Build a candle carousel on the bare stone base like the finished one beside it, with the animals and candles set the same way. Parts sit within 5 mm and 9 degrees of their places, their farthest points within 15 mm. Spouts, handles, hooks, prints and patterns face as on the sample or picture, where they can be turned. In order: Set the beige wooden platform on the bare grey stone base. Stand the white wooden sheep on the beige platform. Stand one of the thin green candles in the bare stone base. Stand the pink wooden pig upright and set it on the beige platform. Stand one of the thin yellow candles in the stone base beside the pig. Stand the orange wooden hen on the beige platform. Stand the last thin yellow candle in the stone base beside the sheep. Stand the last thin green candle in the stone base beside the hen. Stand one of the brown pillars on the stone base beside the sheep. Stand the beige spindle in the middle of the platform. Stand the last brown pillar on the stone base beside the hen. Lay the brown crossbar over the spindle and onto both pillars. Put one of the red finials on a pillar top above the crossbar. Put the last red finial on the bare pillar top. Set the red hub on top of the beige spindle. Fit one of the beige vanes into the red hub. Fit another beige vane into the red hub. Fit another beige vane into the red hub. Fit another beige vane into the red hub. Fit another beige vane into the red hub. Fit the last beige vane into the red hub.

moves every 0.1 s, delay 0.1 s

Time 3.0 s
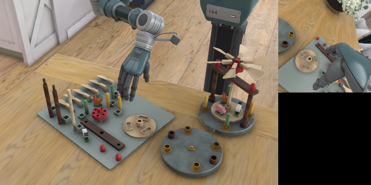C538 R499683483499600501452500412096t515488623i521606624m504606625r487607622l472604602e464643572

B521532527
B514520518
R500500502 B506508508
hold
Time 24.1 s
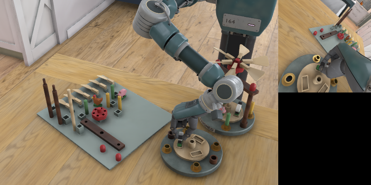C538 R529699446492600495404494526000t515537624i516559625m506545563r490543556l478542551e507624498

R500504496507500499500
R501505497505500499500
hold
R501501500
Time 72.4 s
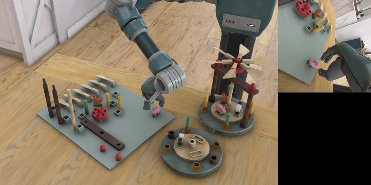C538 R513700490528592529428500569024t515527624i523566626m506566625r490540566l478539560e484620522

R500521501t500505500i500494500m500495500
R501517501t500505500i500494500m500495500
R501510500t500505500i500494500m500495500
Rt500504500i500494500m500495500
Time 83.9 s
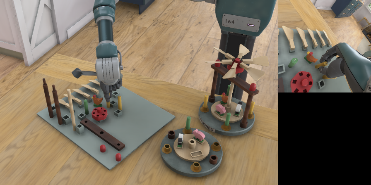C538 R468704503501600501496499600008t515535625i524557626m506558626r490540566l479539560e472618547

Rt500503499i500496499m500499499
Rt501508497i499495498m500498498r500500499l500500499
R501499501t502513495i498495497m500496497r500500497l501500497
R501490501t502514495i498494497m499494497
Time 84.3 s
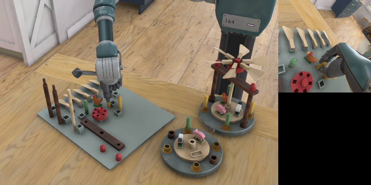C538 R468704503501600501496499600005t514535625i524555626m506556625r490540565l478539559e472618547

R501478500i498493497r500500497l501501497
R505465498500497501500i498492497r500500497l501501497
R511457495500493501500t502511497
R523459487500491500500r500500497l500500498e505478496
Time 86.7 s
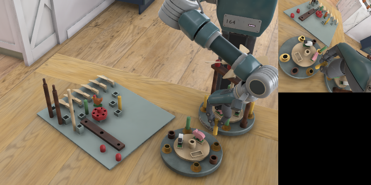C538 R558689447502600499423502564004t514537624i524556626m506556625r490542556l478542551e527612490

R503518498m500496498r500501499e498521499
R500509501e497512500
R501503501
hold
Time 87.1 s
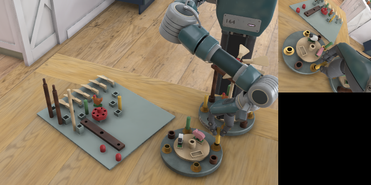C538 R559695446503600499421503561004t514537624i524556626m506556625r490543556l478542551e528623489

hold
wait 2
R500500501
R500500502
hold
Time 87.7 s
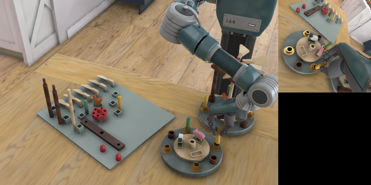C538 R559695446503600499421503561004t514537624i524556626m506556625r490543556l478542551e527623489

hold
hold
R501502500501500502500
R501502499501500504500e506507498
R502503499501499504500e507510497
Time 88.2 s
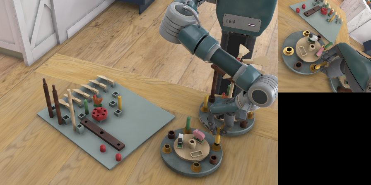C538 R559695447502600499421502561004t514537624i524556626m506556625r490543556l478542551e528624489

R502503500501500503500
R502502500501500502500
hold
hold
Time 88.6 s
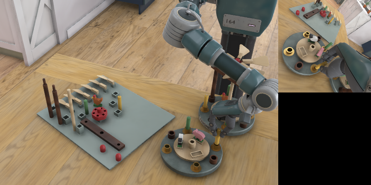C538 R559696446497600501421497561004t514537624i524556626m506556625r490543556l478542551e530627488

hold
R500501502
R500502502499500501500
R500504501
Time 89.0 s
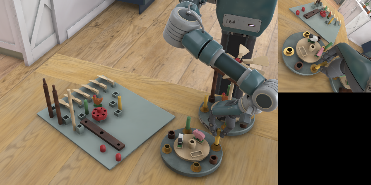C538 R559696446497600501421497561004t514537624i524556626m506556625r490543556l478542551e530627488

R501505501
R501505501i498491497e498514501
R501505501e498513501
Re498506501
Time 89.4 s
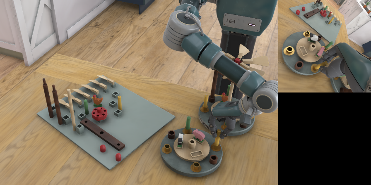C538 R559698446496600500421497561004t514537624i524555626m506556625r490543556l478542551e530630488

R500502500
hold
hold
R501504501t502513496i498490496m500494498
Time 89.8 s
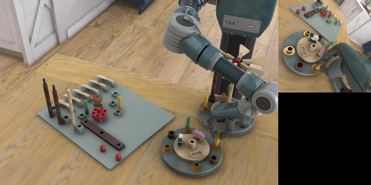C538 R559698446496600500421497561004t514537624i524555626m506556625r490543556l478542551e530632488

R501507501t503516494i498489495m500493497
R501509500500500501500t503517494
R501509500e503507500
Re500506501
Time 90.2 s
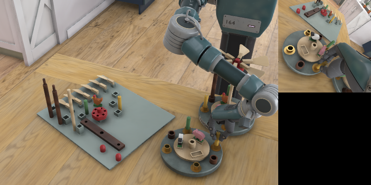C538 R559701446495600500421496561003t514537624i524554625m506556625r490543556l478542551e530633488

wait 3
R501502501t502513496i498492497m500495498
R501501501t501504499i499497499m500498499
R500500501t500499500i500501500m500501500
R500500501t500499500i500501500m500501500
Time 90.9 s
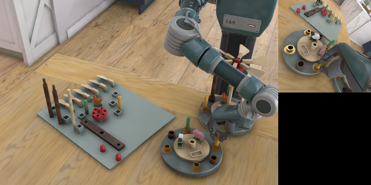C538 R559701446495600500421496561004t514536624i525555625m506556625r490543556l478542551e530634488

Rt500499500i500502500m500502500
R501500501t500498500i500502500m500502500
Rt500495500i500507500m500506500r500499501l500499501
Rt501494500i499507500m500507500r500499502l500500503
Rt501496500m500505500r500498506l500499503
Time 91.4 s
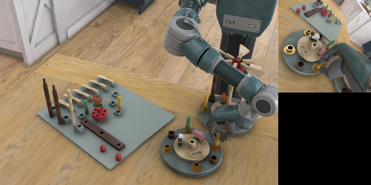C538 R559701446495600500421496561011t514533624i525559626m506560625r490542556l478541551e530634489

Rr500499504l501498506
R501499500
R501492500r500500502l500500503
R500485501l500500502e499485499
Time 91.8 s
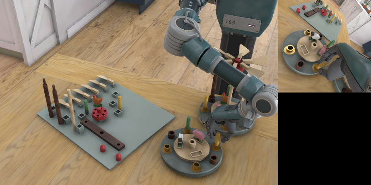C538 R559700446495600500421496561020t515529624i524564626m506565625r490541561l478539557e530634488

R497480503r500500502e494478501
R495480505r500500502l501500501e492477501
R492484507r500500502l501500501
R490490508r500500502e489483504
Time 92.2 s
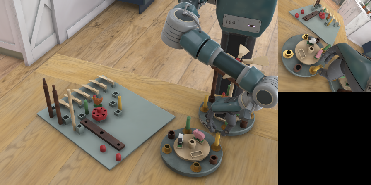C538 R558692447495600500421496561021t515529624i524564626m506565625r490541563l478539559e528627489

R493497506r500500502e493487503
Re498495501
hold
hold
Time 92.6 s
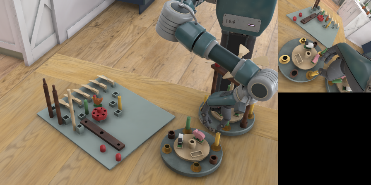C538 R555690449496600500421496561021t515529624i524564626m506565625r490541566l479539560e525622490

R494493504499503501500t500498500i500502500m500502500e495487503
R485486510499507501500e487477507
R471485518499511500500e478466513
R459488524499514501500e471462520
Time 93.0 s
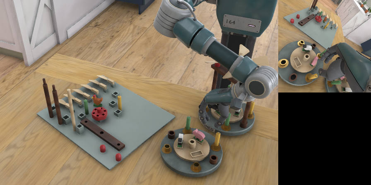C538 R552687451495600499424496565023t515527624i524566626m506566625r490541566l479539560e522618491

R453491527499515501500e465472524
R453494528499515501500e464479527
R453497528499516501500e467480529
R453498528499516501500e467487530
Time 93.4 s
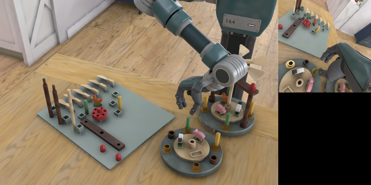C538 R532682462494600499440497580024t515527624i524566626m506566625r490541566l479539560e508605501

R453499527499515501500e466493532
R453501527499515501500e468497533
R453502527500516502500
R453503528500516502500
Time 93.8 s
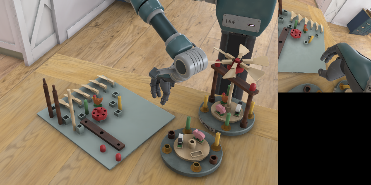C538 R511682474492600498460499592024t515527624i524566626m506566625r490541566l479539560e493602516

R453504527499515502500
R453505527499515502500
R454507527499516502500
R454509527500516502500
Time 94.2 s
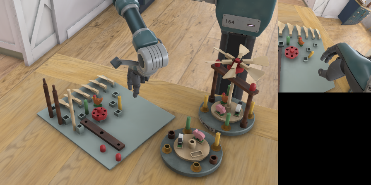C538 R490683486490600499483499598024t515527624i524566626m506566625r490541566l479539560e481604531

R454511527500515502500
R455514526500515502500
R458518524499515502500
R464522521499514502500
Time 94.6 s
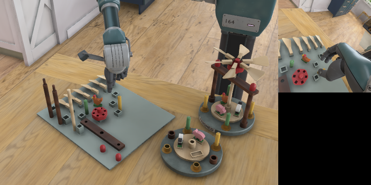C538 R469688498488599502506499600024t515527624i524566626m506566625r490541566l479539560e474609544

R477523514500510501500
R489520507500506501500
R498512502500503501500
hold
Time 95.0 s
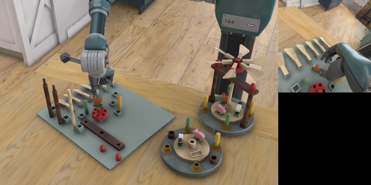C538 R458698505487599503522500597024t515527624i524566626m506566625r490541566l479539560e472614548

hold
hold
hold
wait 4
R502506499500502500500
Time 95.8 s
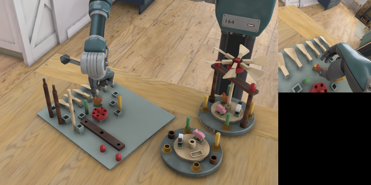C538 R458699505487599504523500597024t515527624i524566626m506566625r490541566l479539560e472615547

R502512498500503500500
R501517499500502500500
R501519500500501500500t500504500i500496500m500498500
R501517501t500506500i500494500m500495500e500510498
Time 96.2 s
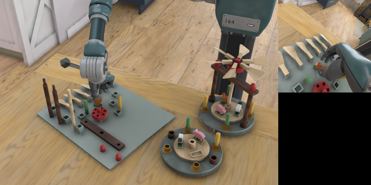C538 R458703504487599504526499597024t515527624i524566626m506566625r490541566l479539560e473617545

R502512500t500506500i500494500e499511501
R501506501t500505500i500494500m500495500e499507501
R501502501t500505500i500494500m500495500e500500500
Rt500505500i500494500m500495500
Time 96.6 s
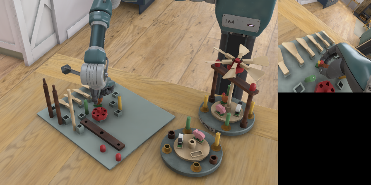C538 R458708504487599504526499597012t515533625i524560626m506561625r490541566l479539560e473621545

Rt501503499i499497499m500499499
Rt501509497i499496498m500498498r500500499l500500498
Rt502515495i498494497m500495497r500500497
R501499500t502516494i498493497l501500497
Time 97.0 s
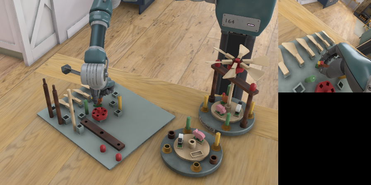C538 R458708504487599504526500597010t515534625i524557626m506560625r490541566l479539559e473621544

R501494500500498500500t502515495i498491497m500493497r500500497
R502488500500495500500r500500497l501501497
R503484500499490500500
R504482499499485500500r500500497l500500498
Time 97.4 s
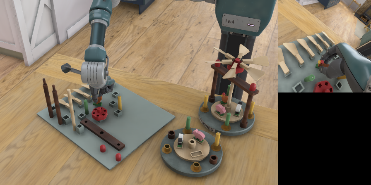C538 R458706504487599504523499597008t515536624i524558626m507560625r490540562l479540556e472620545

R507481497500483501500l500500498
R509481495500482501500r500501497l500500498
R511481493500481500500
R513483492500481500500r500501498l500501498
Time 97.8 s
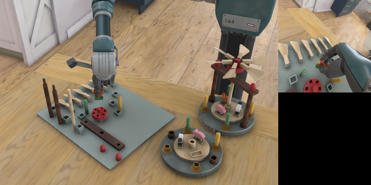C538 R460698502486599499498500600008t515535624i524558626m507560625r490541559l479540553e472615548

R514485491500481500500
R515486490500481500500
R516487489500481501500r499501499l500501499
R516488488500481501500
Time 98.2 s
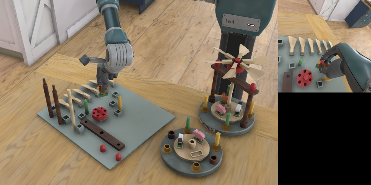C538 R466690498487599495470501595008t515535624i524558626m507560625r490541557l478541551e473611549

R517490488500482500500e504487496
R517491488499482500500e504488497
R517492488499481500500
R518493488500481500500
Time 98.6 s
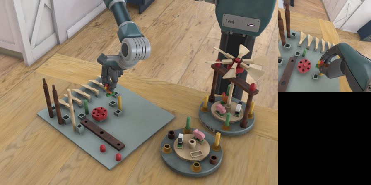C538 R472686492489599491444501583008t515535624i524558626m507560625r490542556l478542551e474606547

R518493487500481500500
R518494487500481500500
R518494487500481500500
R518495487499481500500
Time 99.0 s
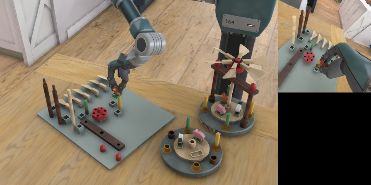C538 R480683486492599488423501563008t515535624i524558626m507560625r490542556l478542551e475604545

R518496486499481500500
R518496486500481500500
R518496487500481500500
R519497487499482499500
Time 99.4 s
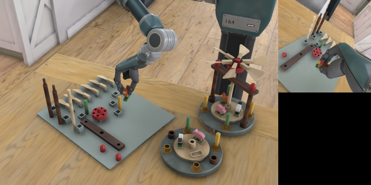C538 R487680480496599486408501538008t515535624i524558626m507560625r490542556l478542551e477602543

R519497487499482499500e503493498
R518498486500481500500
R519499486500481500500
R519499486500481500500
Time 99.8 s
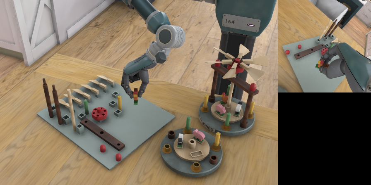C538 R495679474501599485401502511008t515535624i524558626m507560625r490542556l478542551e478600541

R518499486500481500500
R518500486500481499500
R519500486499481499500
R519500486499481500500
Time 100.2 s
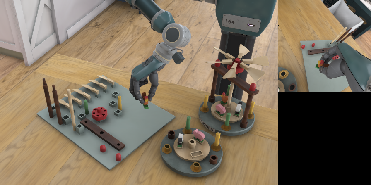C538 R503678467505599486402503482008t515535624i524558626m507560625r490542556l478542551e479599539

R519501486500481500500e503496497
R519501486500481500500
R518501486500481500500
R518503486500481499500
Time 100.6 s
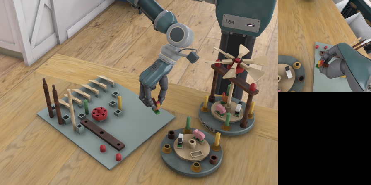C538 R511679461509599488411503454008t515535624i524558626m507560625r490542556l478542551e480599537

R518503486500481499500
R519503486500481500500
R519504486500482500500
R519505486500482499500
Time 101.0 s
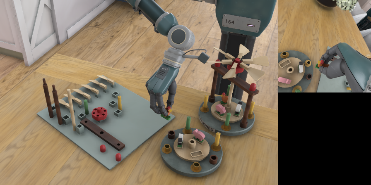C538 R518680455513599492428504431008t515535624i524558626m507560625r490542556l478542551e481600534

R518505486499481499500e503500494
R518505486499481500500
R519506487500481500500
R518508487500481500500
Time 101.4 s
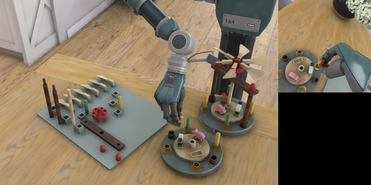C538 R526682448515599496450504413008t515535624i524558626m507560625r490542556l478542551e483601530

R518509487500481500500
R518510487500481499500
R517511487500481499500
R516512488500482500500
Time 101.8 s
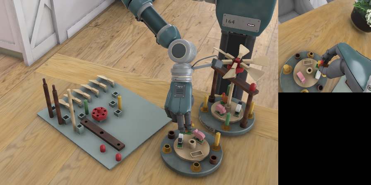C538 R534685442516599501478505403008t515535624i524558626m507560625r490542556l478542551e485603525

R515515490500482500500
R513516491500482500500
R510516493500483500500
R508514495500486500500
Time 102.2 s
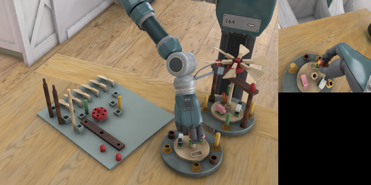C538 R539691437515599506505505400008t515535624i524558626m507560625r490542556l478542551e488607520

R506513498500489500500e503507494
R503511499500491500500
R502510500500494500500
R501508501500497500500
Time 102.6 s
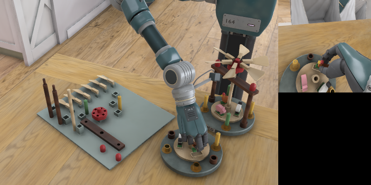C538 R541697436514599509523506403008t515535624i524558626m507560625r490542556l478542551e489611516

R501505501500498500500
hold
hold
hold
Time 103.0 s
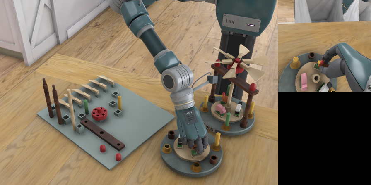C538 R541699436514599510526506404008t515535624i524558626m507560625r490542556l478542551e489613516

R502503502498501500500
R502506503
R501508502499501500500
R501508501
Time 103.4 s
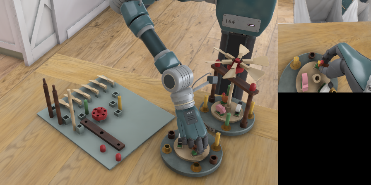C538 R541700436514599508526504403008t515535624i524558626m507560625r490542556l478542551e489613516

hold
R502504501500500500500
hold
hold
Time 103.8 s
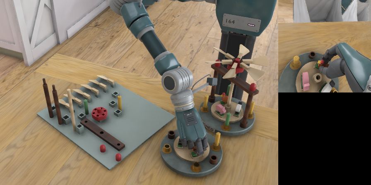C538 R541701436514599507525503403008t515536624i524558626m507560625r490542556l478542551e489614516

R500500503499500498500
R499498503497500495500
R499499502498499496500
R501502502
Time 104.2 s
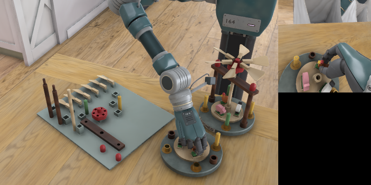C538 R541701436518598505525500403008t515535624i524558626m507560625r490542556l478542551e487615518

R502502501500500500500
R502501501499502500500
R501500501499501500500
R501500501500498500500
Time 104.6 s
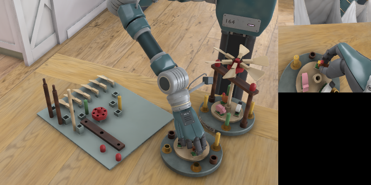C538 R541701437519598504525499403008t515535624i524558626m507560625r490542556l478542551e486616519

R501501500500499500500e502497498
R501502500500502501500
R502502501
R502504501500500500500
